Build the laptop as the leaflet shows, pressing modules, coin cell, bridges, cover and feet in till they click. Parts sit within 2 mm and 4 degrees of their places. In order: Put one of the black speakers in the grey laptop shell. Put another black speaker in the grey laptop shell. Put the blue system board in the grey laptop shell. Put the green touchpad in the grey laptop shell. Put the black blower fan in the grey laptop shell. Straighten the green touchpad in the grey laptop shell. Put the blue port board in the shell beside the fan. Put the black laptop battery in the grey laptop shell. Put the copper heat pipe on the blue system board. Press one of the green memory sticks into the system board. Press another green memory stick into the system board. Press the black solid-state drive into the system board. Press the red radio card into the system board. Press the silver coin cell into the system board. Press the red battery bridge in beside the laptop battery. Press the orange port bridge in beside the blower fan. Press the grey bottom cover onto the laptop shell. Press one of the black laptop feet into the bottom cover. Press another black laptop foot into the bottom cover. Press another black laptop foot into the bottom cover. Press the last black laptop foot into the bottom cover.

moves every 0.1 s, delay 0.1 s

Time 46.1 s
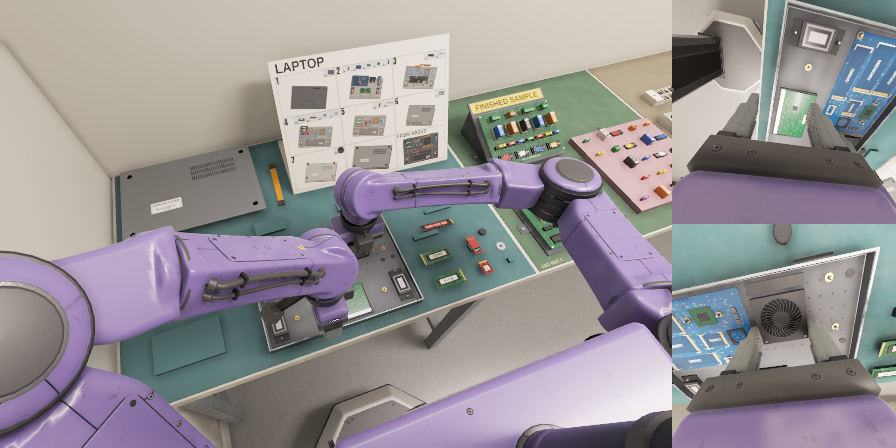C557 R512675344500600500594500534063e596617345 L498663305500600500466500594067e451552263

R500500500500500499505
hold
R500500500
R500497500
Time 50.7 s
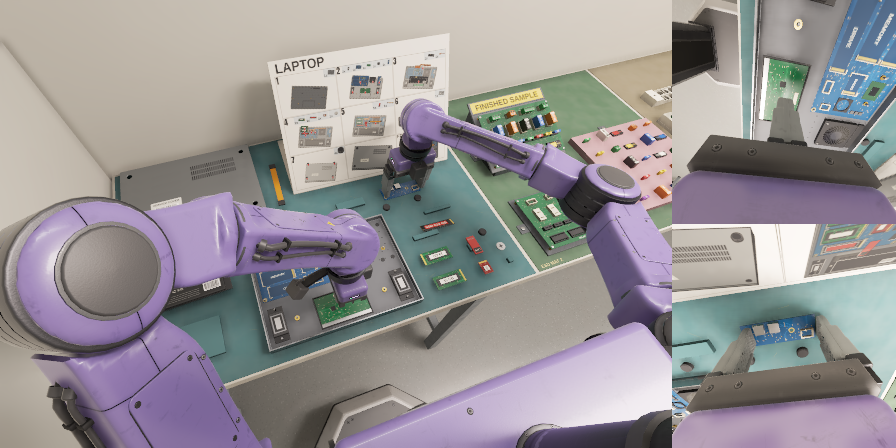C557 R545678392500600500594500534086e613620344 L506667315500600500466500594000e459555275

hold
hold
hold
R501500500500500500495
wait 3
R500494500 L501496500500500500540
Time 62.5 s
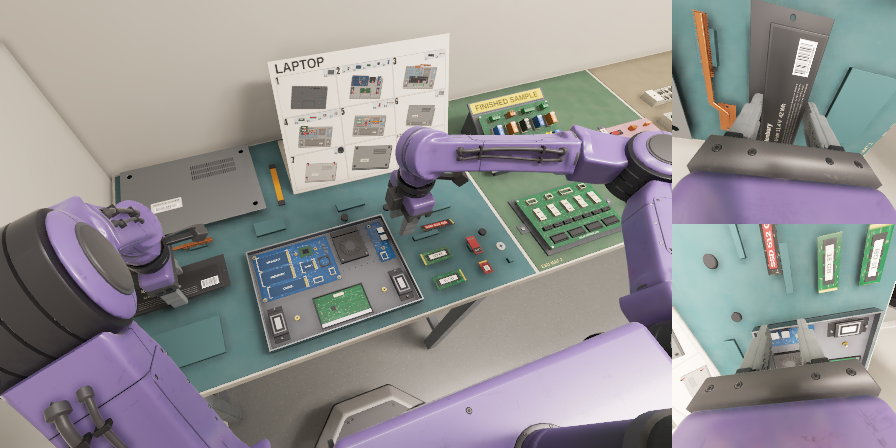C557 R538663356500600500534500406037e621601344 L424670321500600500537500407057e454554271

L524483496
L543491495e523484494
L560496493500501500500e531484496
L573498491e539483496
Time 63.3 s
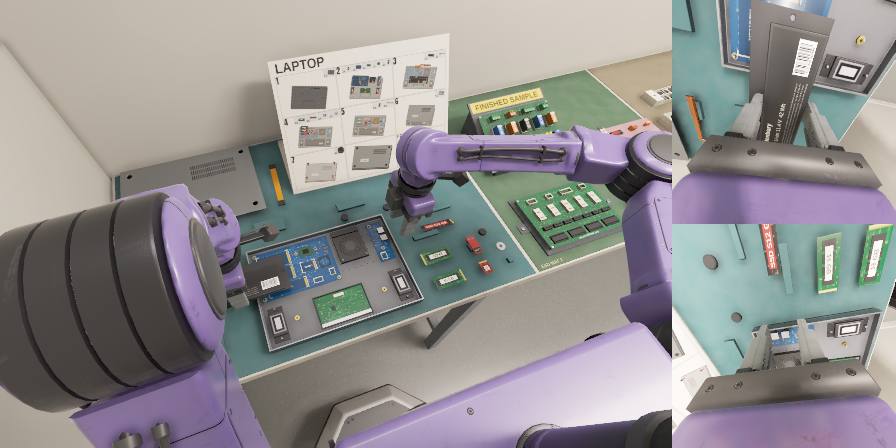C557 R538663356500600500534500406037e621601344 L462666318499600500536501407057e477544268

L584500488500501499500
L584500488e542496492
L582499488500502499500e530498493
L573500490e518500496
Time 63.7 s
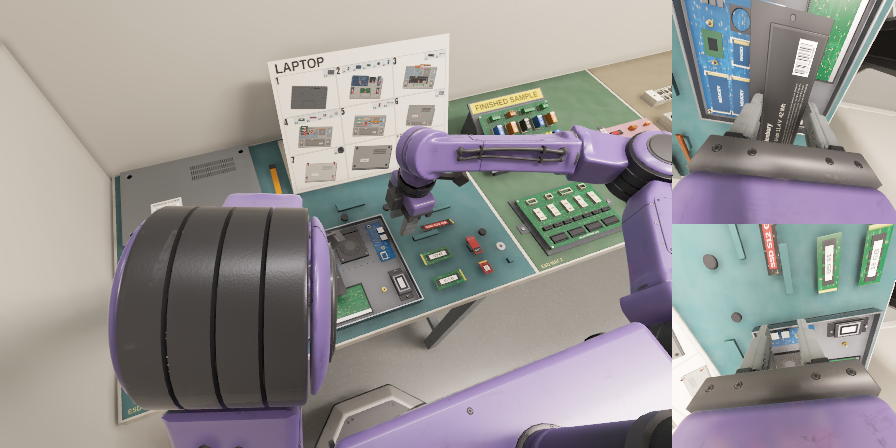C557 R538663356500600500534500406037e621601344 L489666315499600500535501406057e491542266

L561500492e508501500
L542502495e503503504
L525504497e499503506
L512507499e497505509
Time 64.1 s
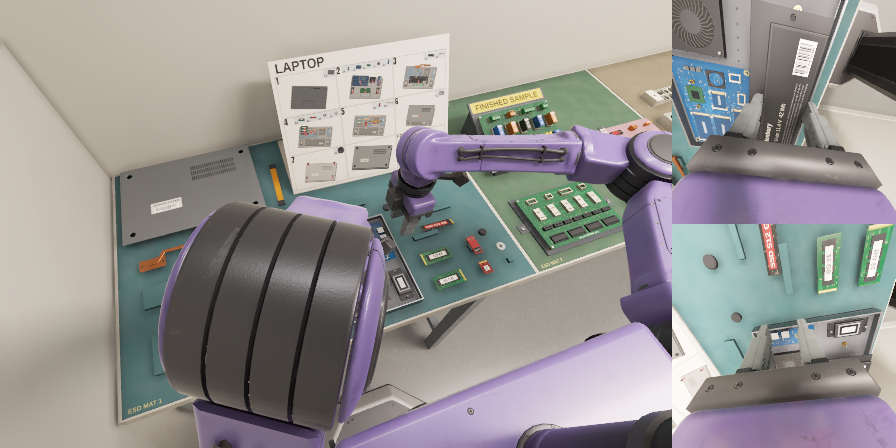C557 R538663356500600500534500406037e621601344 L506667313499600500534500406057e494543267

L505509500e496505510
L502507501e497504508
Le498503504
hold
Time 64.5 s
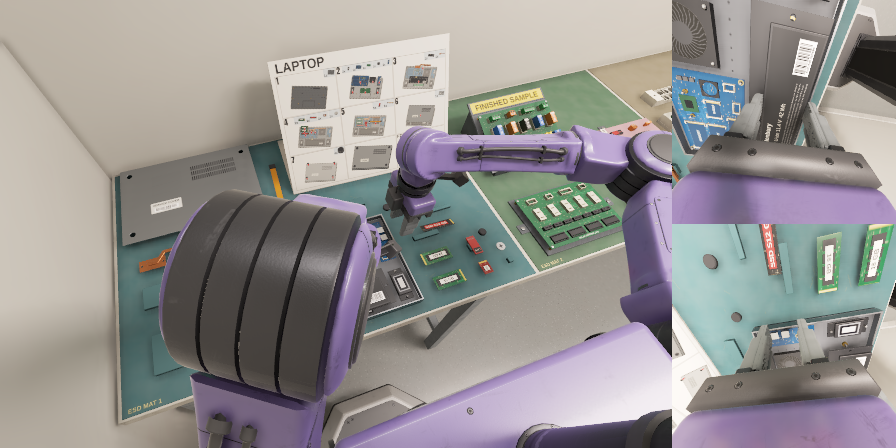C557 R538663356500600500534500406037e621601344 L507669313500600500534500406057e493544269

hold
hold
L500501499498501499500
L499503499496501499500
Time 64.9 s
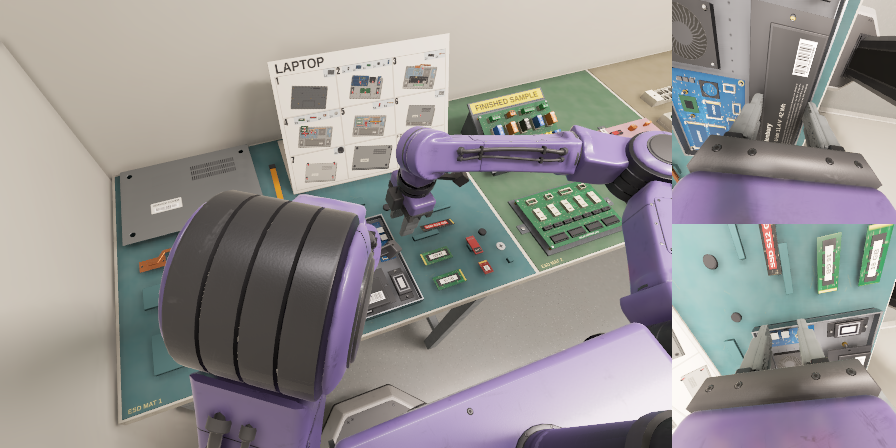C557 R538663356500600500534500406037e621601344 L507669313500600500534500406057e492544269

L499506500495501499500
L499509500496500499500
L500509500
L500508499
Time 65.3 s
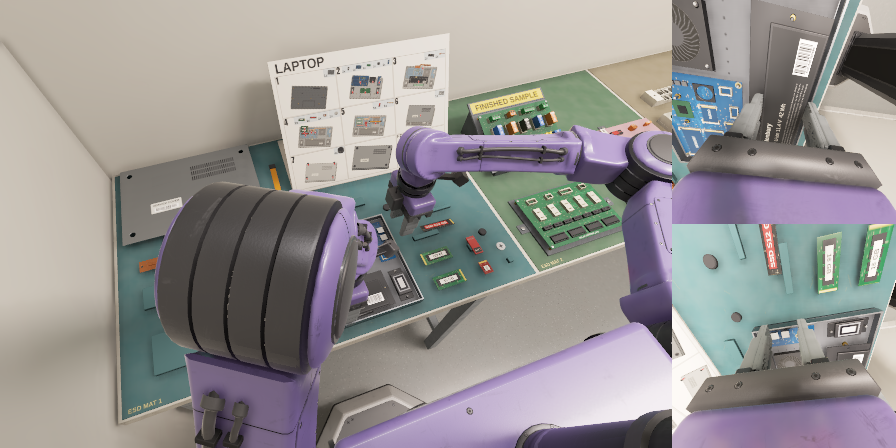C557 R538663356500600500534500406037e621601344 L507672313502600495533495406057e491547273

L500505500
hold
hold
hold
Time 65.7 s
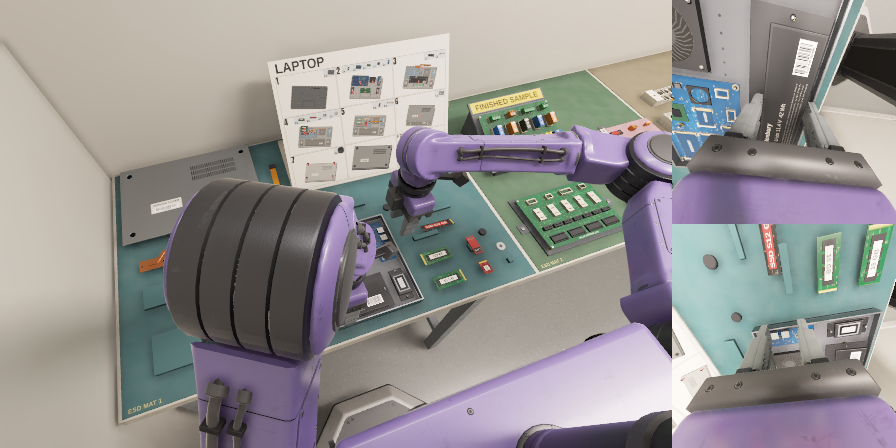C557 R538663356500600500534500406037e621601344 L507673313502600494533494406057e491547274

L500499500500500500500
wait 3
R508500491 L500500500500500500510
R518500480 L500499500500500500507
R533500464 L500495500
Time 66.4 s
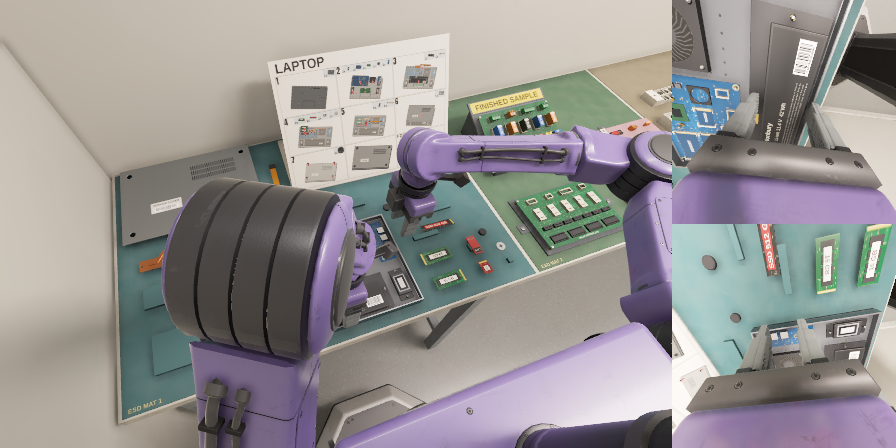C557 R541663353500600500534500406037e623601343 L507673313502600494533494406064e491547274

R545500451e548500479 L501489499501500500500
R553504442e555504472 L500483499
R554510440e554509468 L499479499
R543515452 L493483502
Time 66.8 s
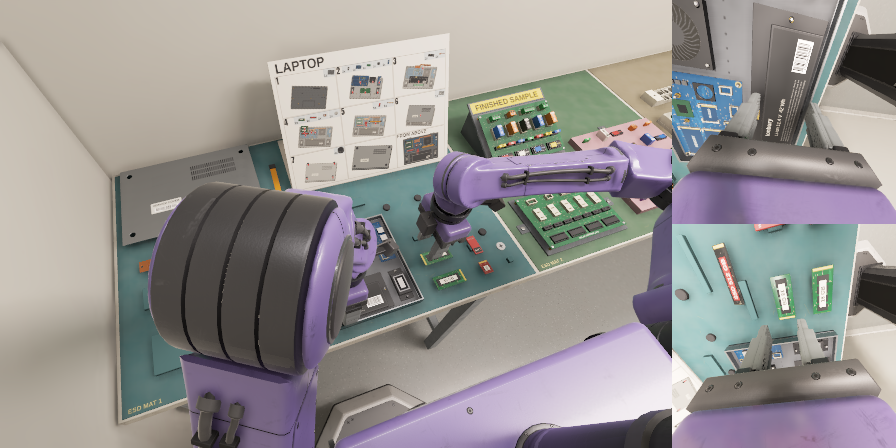C557 R556664338499600501534501406037e640602336 L507669313502600495533495406064e490545270

R528518467 L485489504
R514519483 L470496508
R505517493 L456499512500500500460
R502512498 L440500516501500501460
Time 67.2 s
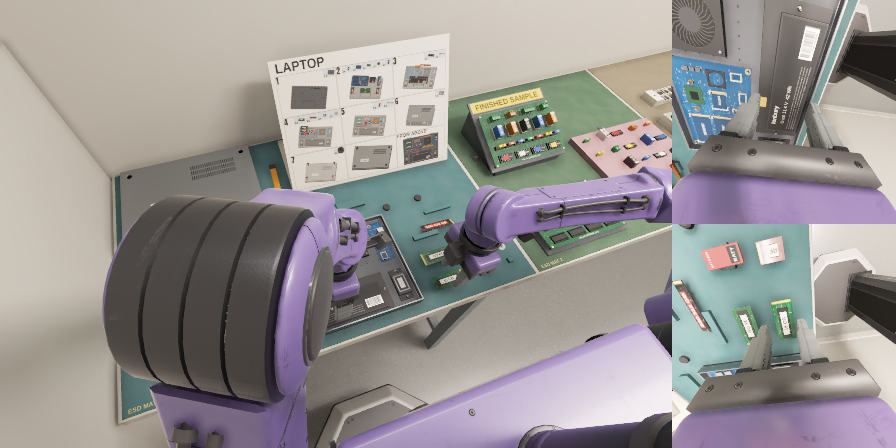C557 R564671330500600500534500406037e647605331 L497666316502600495533495406041e485544269

L429500519501500501460e462505503
L422499520501500501500e457507503
L418500521501500501500e454510502
R499500500 L417500521e456512502
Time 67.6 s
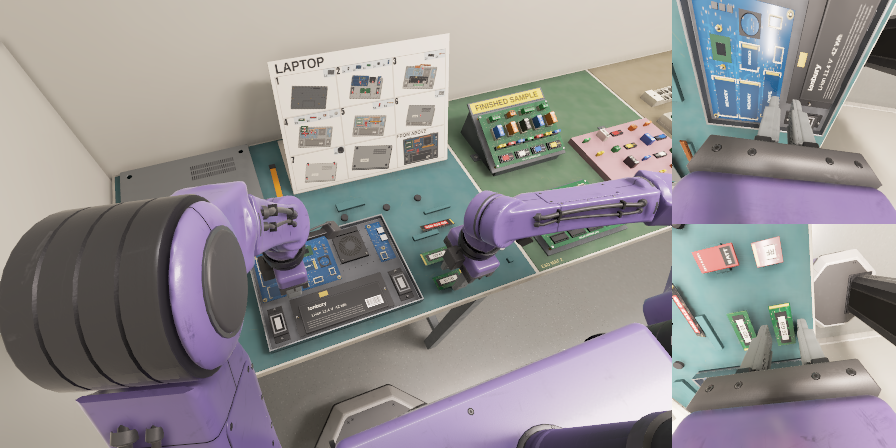C557 R564672330500600500534500406037e647605331 L471666321502600496533496406016e471546269

L416501521501500501500e457515502
L416500521502500501500e458518502
L416500522e459521502
L416500522e461524502
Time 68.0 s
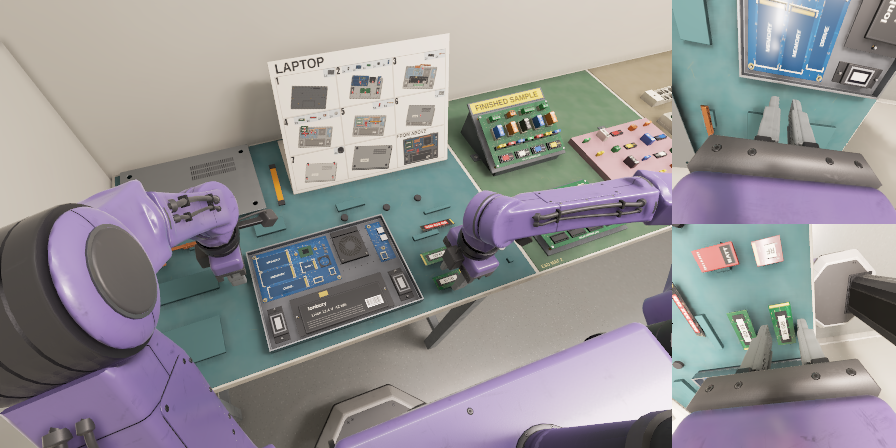C557 R564672330500600500534500406037e647605331 L444666327502600498533497406016e457551269

L417500522501500502500e463527504
L418500521
L422500520501500502500
L431500518502500501500
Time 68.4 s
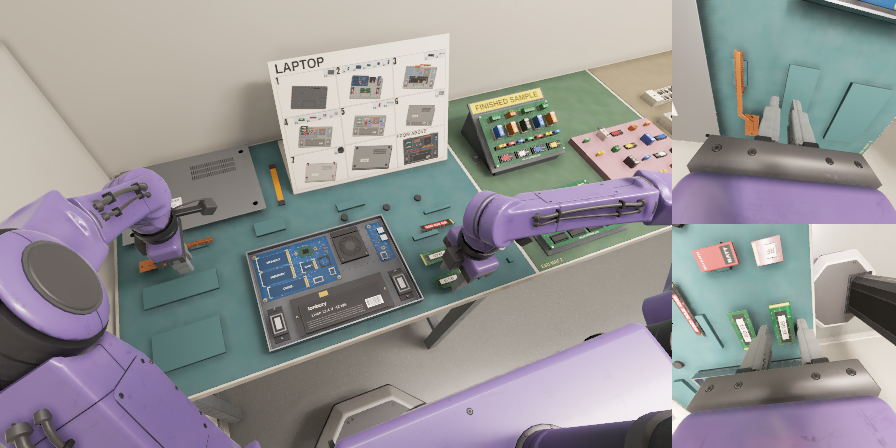C557 R564672330500600500534500406037e647605331 L420666332501600498533498406016e445561270

L443500515
L459503511
L474507507
L487511504
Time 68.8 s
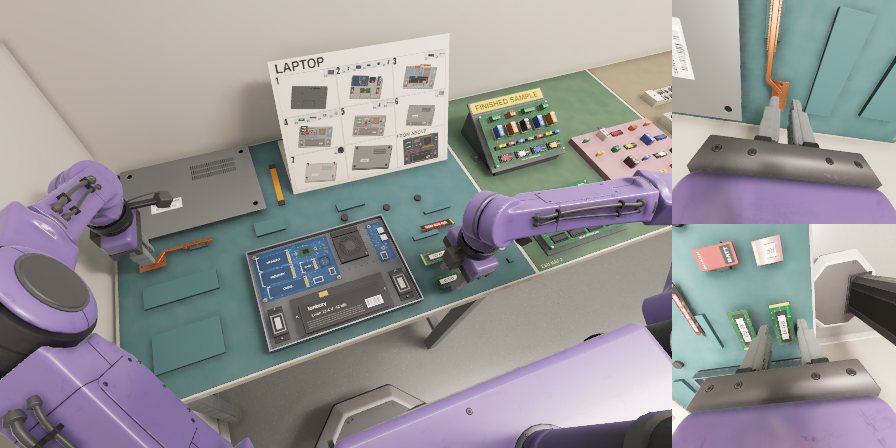C557 R564672330500600500534500406037e647605331 L404667335501600500533499406016e439569272

L495512502
L499510502
L500508501
hold
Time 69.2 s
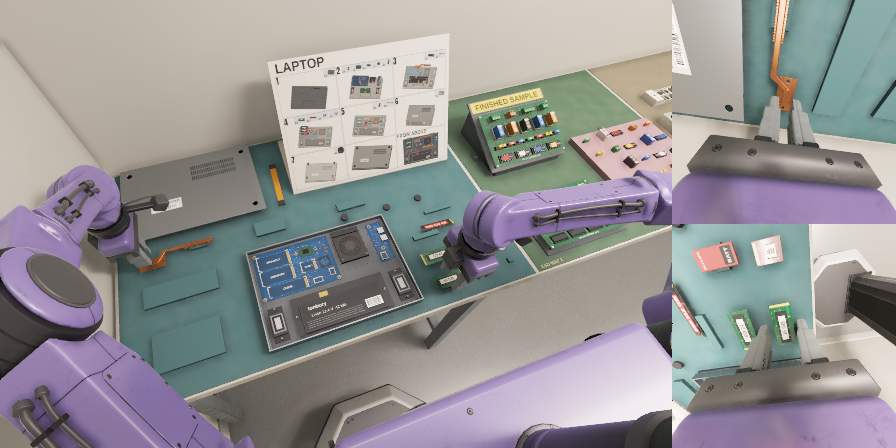C557 R564672330500600500534500406037e647605331 L403671336500600500533500406016e438572273

hold
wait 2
L500501499500499500500
L500503498
L499508498
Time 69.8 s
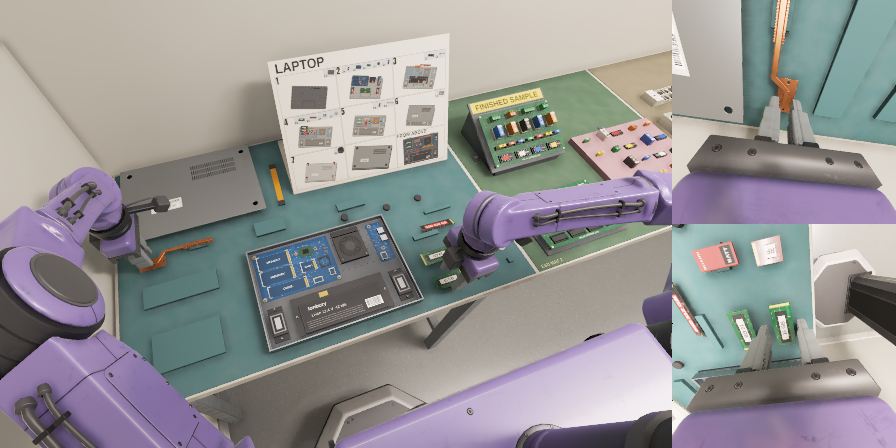C557 R564672330500600500534500406037e647605331 L403671336500600500534500406016e438572274

L499511498500499501500
L499512499
L500510500
L500507500
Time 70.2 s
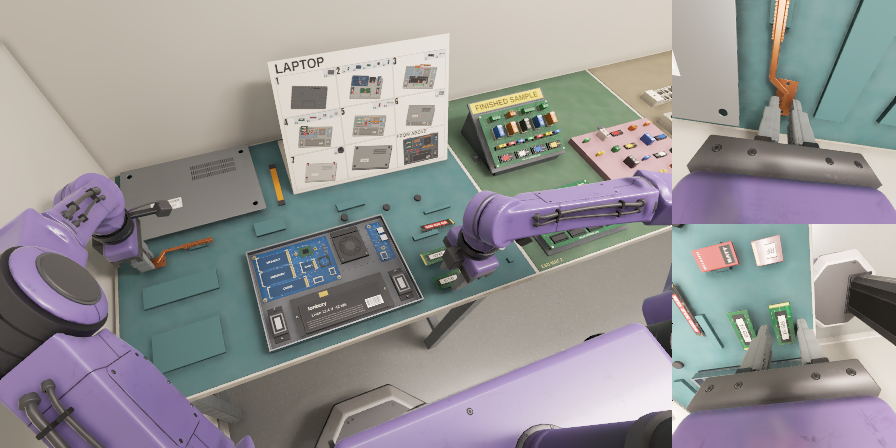C557 R564672330500600500534500406037e647605331 L403675335499600500535500406016e438574275

hold
hold
hold
L501500500500500500484
hold
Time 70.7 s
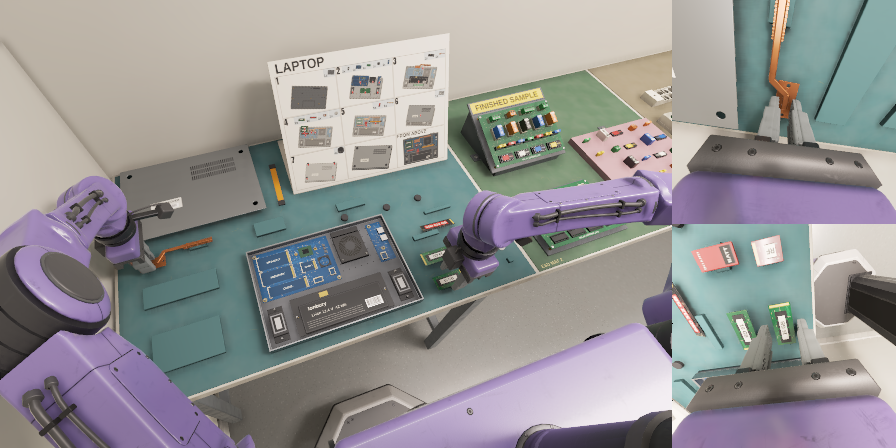C557 R564672330500600500534500406037e647605331 L403676335499600500535500406016e438574275

hold
L500500500
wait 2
L500494500e497498495
L500487500e498494493
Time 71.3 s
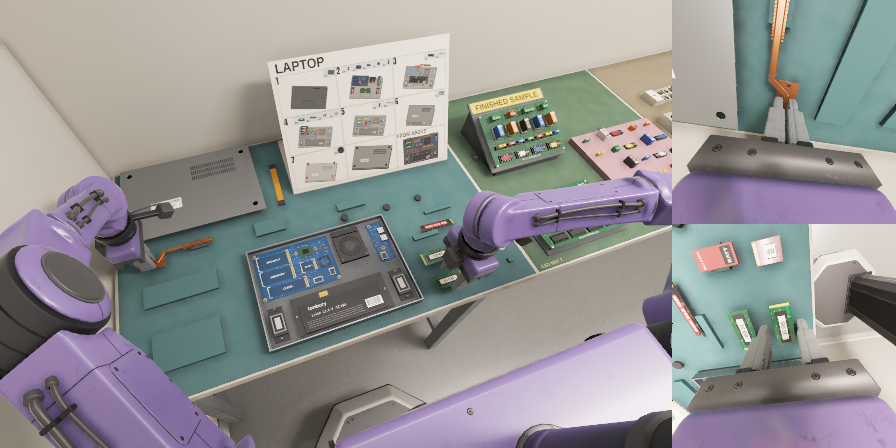C557 R564672330500600500534500406037e647605331 L403675335499600500535500406007e438574275

L501478500
L503474500
L513476500
L526482501
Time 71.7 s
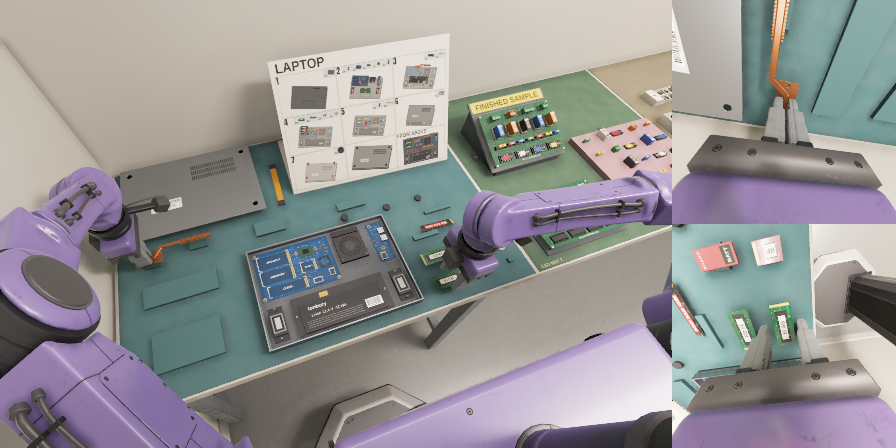C557 R564672330500600500534500406037e647605331 L405667336499600500535500406007e438570272

L546490503
L562495504500500499500
L575498505e531477506
L581499505e534479507
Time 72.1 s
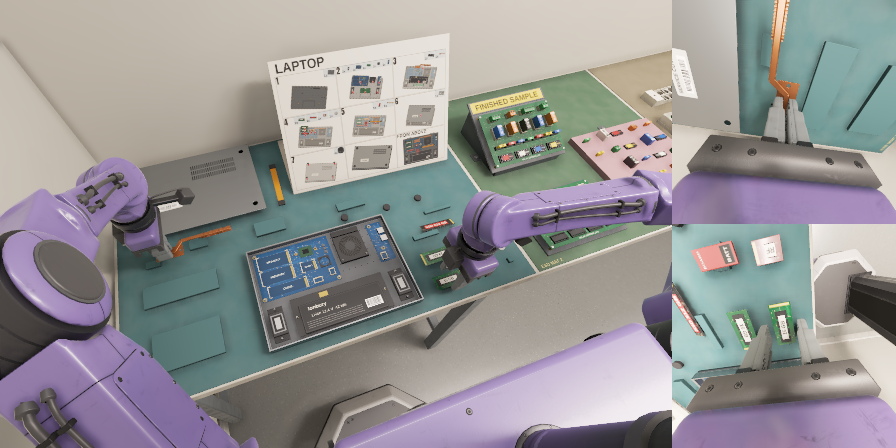C557 R564672330500600500534500406037e647605331 L421666338499600500535500406007e446562273

L584500504e537481508
L585500504500501499500e540484510
L585500504e542486510
L585500505e543490511
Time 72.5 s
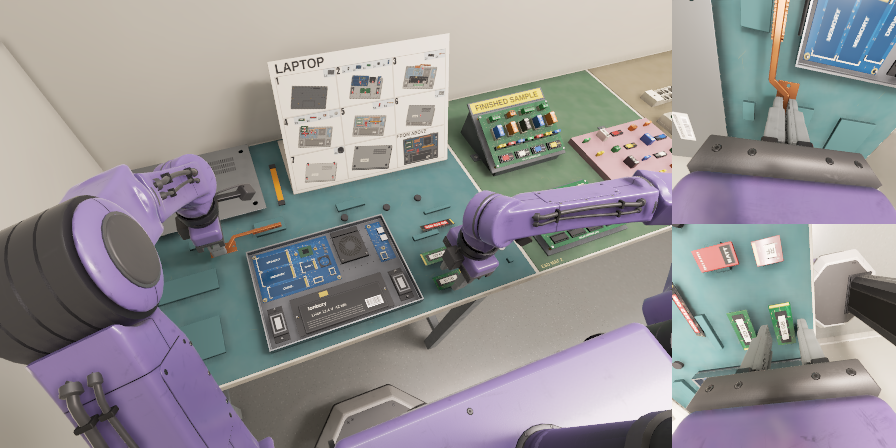C557 R564672330500600500534500406037e647605331 L452666341499600500534500406007e459556277

L583500505e543493510
L580500504e542496509
L568501503e536498508
L555502503
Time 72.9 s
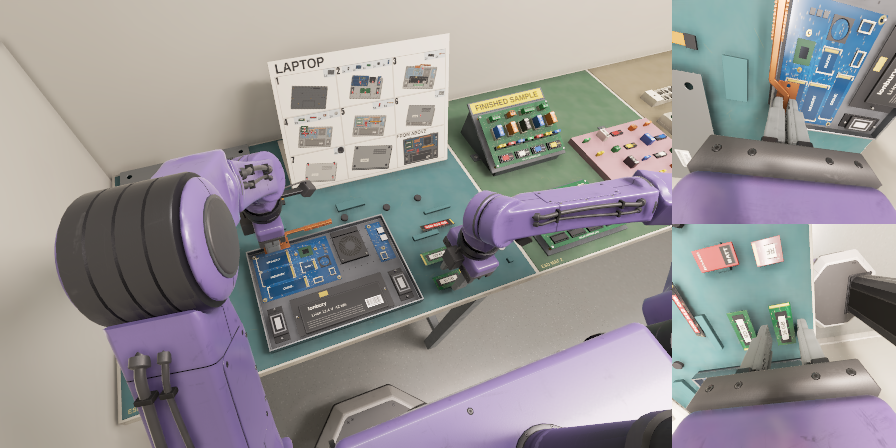C557 R564672330500600500534500406037e647605331 L478666343499600500534500406007e474554281

L535505502
L519508501
L507509500
L502509500
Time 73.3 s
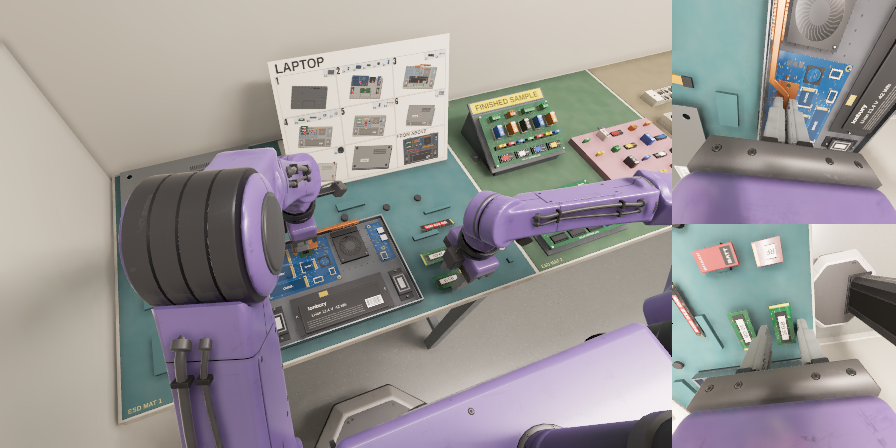C557 R564672330500600500534500406037e647605331 L484668344500600500534500406007e479555283

L500507500500501500500
hold
hold
hold
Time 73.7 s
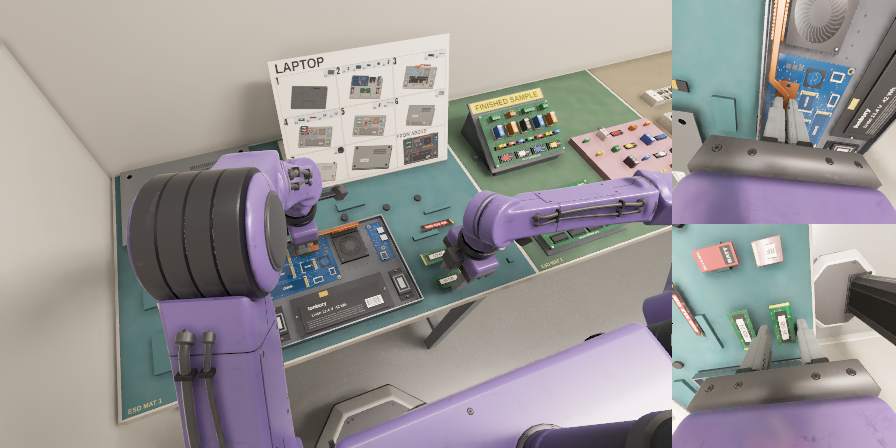C557 R564672330500600500534500406037e647605331 L484670344500600500533500406007e479556284

hold
R500501500 L499501500
R499503500 L499504500
R499507500 L499508500
R499511500 L499510500
R500512500 L499511500
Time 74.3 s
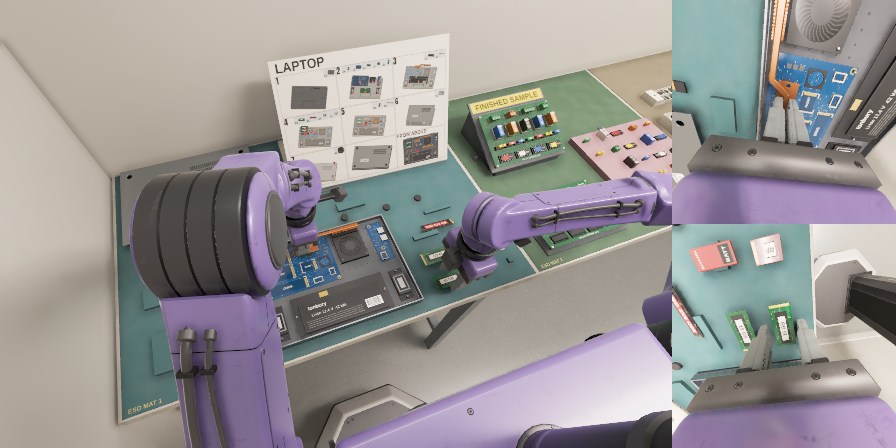C557 R564674330500600500534500406037e647606331 L484672344500600500533500406007e479557285

R500511500 L500510500
L500507500
L500504500
hold
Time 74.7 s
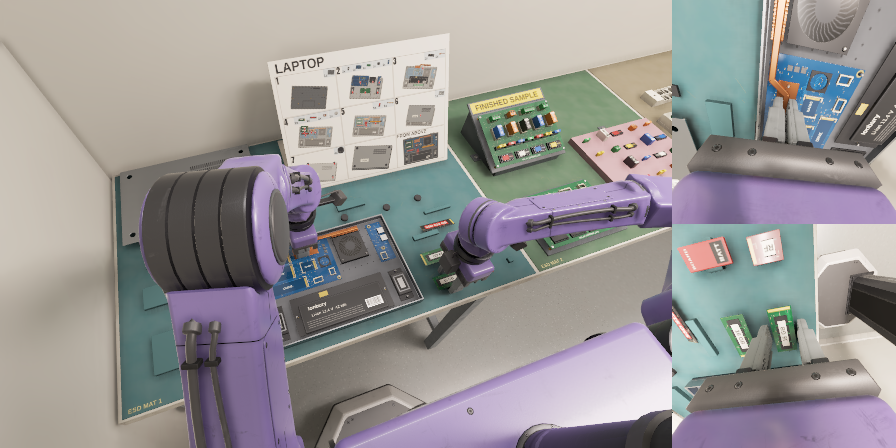C557 R564676330500600500534500406037e646607332 L484674344500600500533500406007e479558286

hold
hold
R500500501500501500488
hold
hold
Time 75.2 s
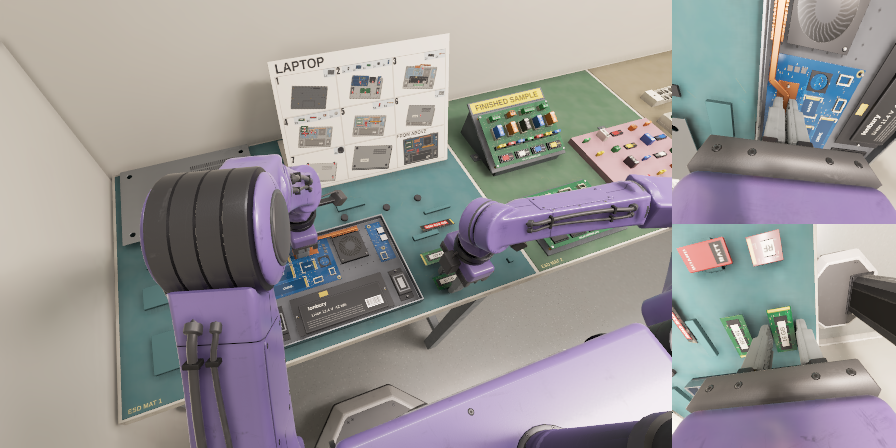C557 R564676330500600500534500406029e646607332 L484674344500600500533500406007e479558286

hold
R499500500500500500495
hold
hold
R500500500
hold
hold
L500500500
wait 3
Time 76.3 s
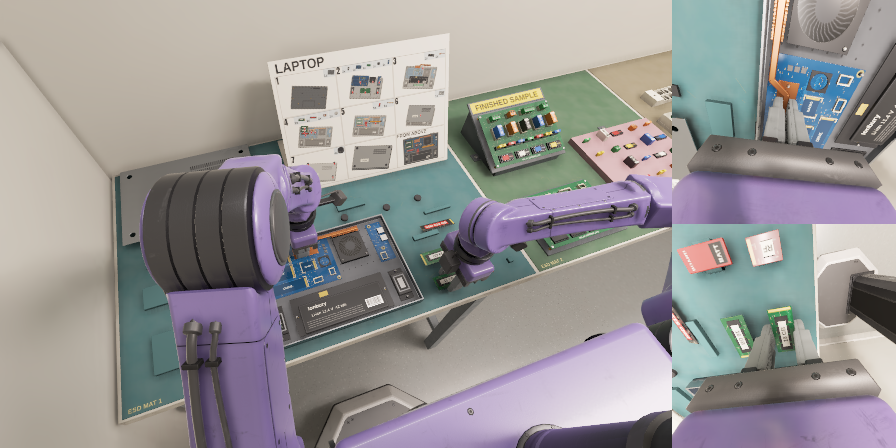C557 R564676330500600500533500406029e646607332 L484674344500600500533500406007e479558286

R500494500 L500500500500500500510
R500487500 L500499500500500500506
R499478500 L500495500
R497474500 L500489500
R489476501 L499480499
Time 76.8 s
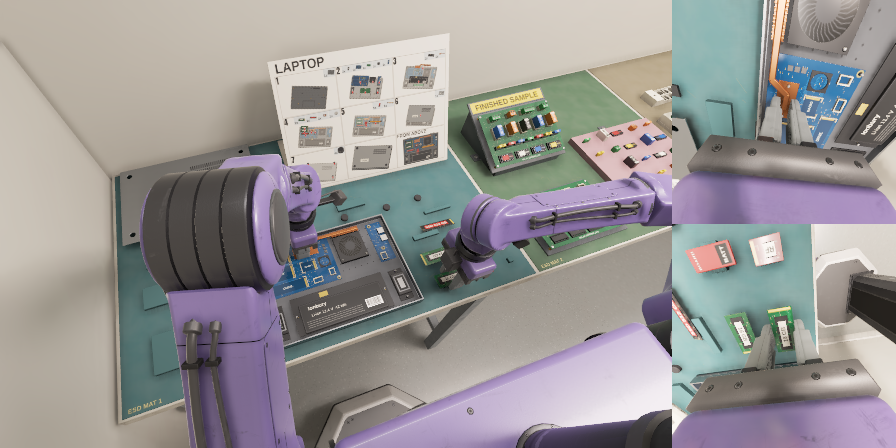C557 R563671330500600500533500406029e647604331 L484673344500600500533500406013e479558286

R479481502 L497473496
R461489505e461492526 L490473489
R445495508e445493532 L481477480
R430499509e429495534 L467486466
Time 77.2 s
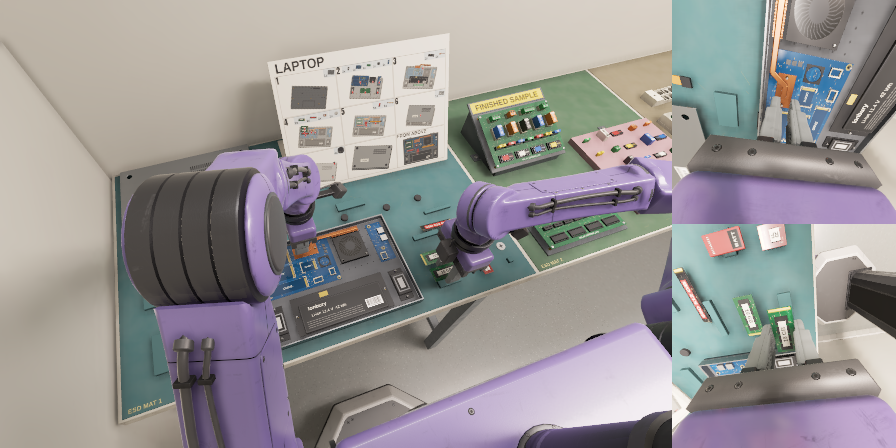C557 R553666331500600500533500406029e636601338 L482665341500600500533500406013e478552280

R421500510e421497530 L456493454500500499512
R416499510e416498523 L448498444
R415500510e416501515 L445499439
R414500511e417504507 L444500437
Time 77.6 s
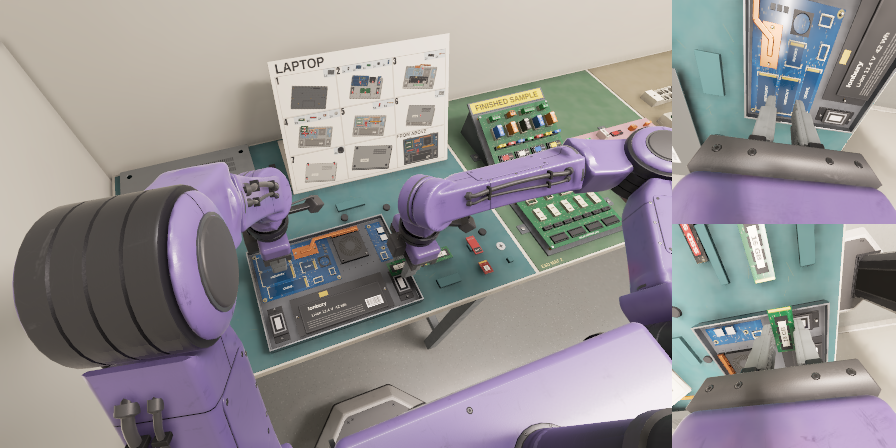C557 R531666333501600500533499406029e609599345 L469663327500600501533501406025e469546267

R415500511e418505499 L443500436499500501500
R415500511e420509492 L443501436
R415500511e419510484 L443501436
R416500510e420511476 L444500438
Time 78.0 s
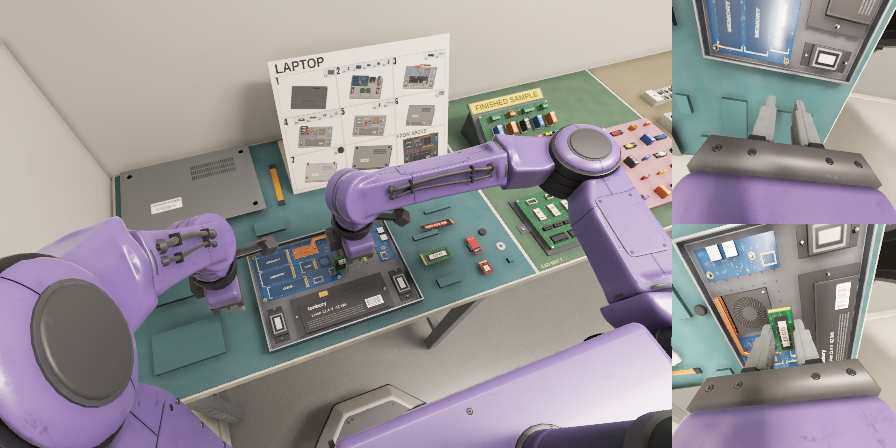C557 R499666336501600499533499406029e582601343 L449663303500600501533501406025e460542251

R420501510e422512468 L447500441e496493468
R431501509e431512464 L455500450e511493485
R444502508 L464500461e518493500
R463505506 L477499476e514496504
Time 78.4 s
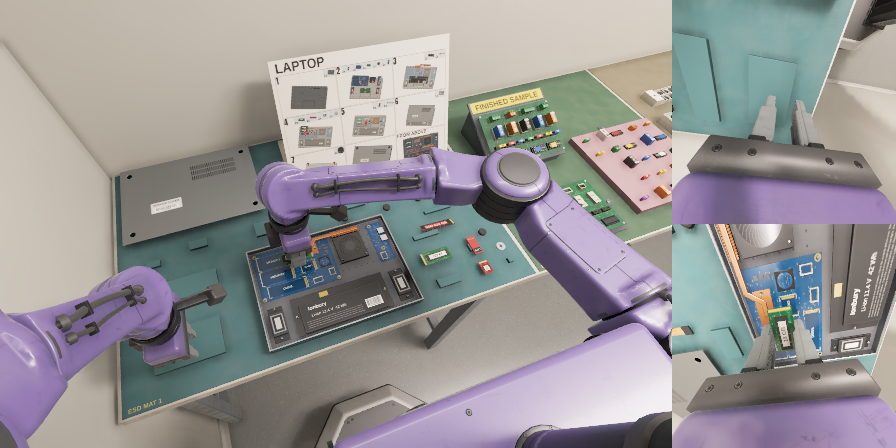C557 R477666337501600499533499406029e558605331 L436663286501600501533500406025e460540243

R479509504 L488499488e507498504
R491512503 L495500495e503499503
R497513502 L498500498e502500502
R499510501
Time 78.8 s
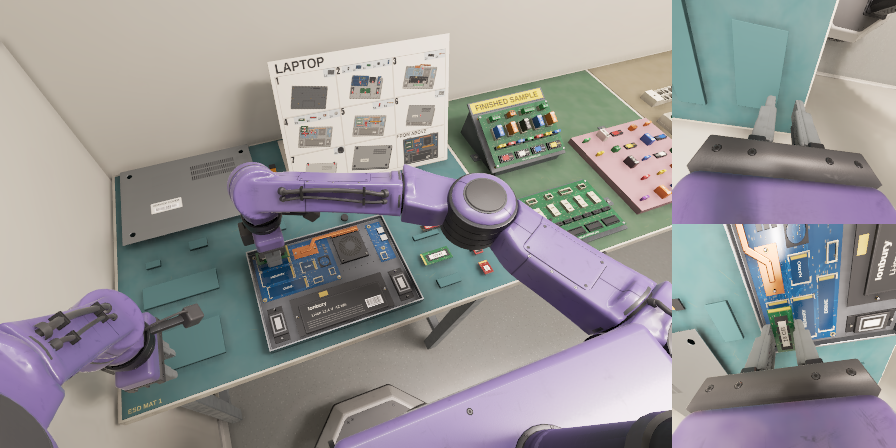C557 R469669338500600500533500406029e552608325 L432663282500600500533500406025e462539244

R500506501
hold
hold
hold
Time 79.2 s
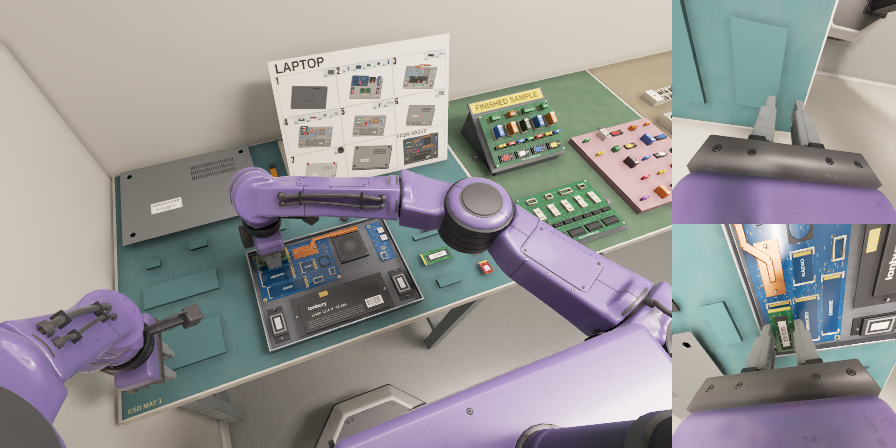C557 R469671339500600500533500406029e552609325 L431663281500600500533500406025e462539244

R500501500
R500503500500499500500
R500507500
R500510500
R500511500
